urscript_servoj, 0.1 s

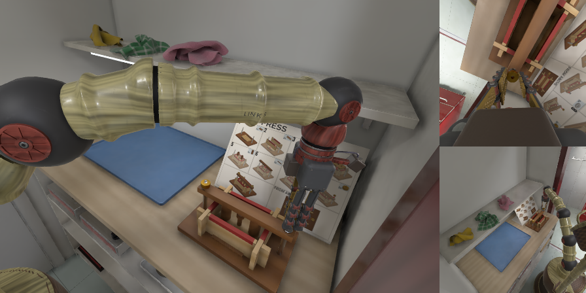R joints 33 33 10 50 0 87 -163, 637 -396 169, 0 0 -100, 77 63 0, 28. Torso joints 17. Base. Camera 263 -484 554, 64 56 -52, 69 -72 6
servoj([0.5793, 0.5750, 0.1744, 0.8736, -0.0010, 1.5147, -2.8363])
rq_move(201)
set_torso([0.017])
set_base([0.000, 0.000, 0.0000])

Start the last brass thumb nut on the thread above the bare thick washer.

servoj([0.5797, 0.5741, 0.1797, 0.8791, -0.0011, 1.5050, -2.8365])
rq_move(255)
set_base([0.000, 0.000, 0.0001])
